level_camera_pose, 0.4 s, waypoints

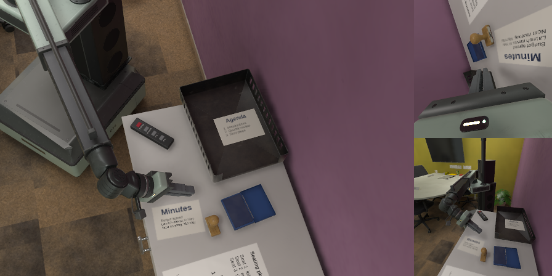R 30 1482 606, 80 57 16, -56 82 -11, 5. Camera 1579, 5 88 47, 100 -6 0
R507870402580557516444582489005

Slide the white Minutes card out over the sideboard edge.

R502871388580559513442581490000
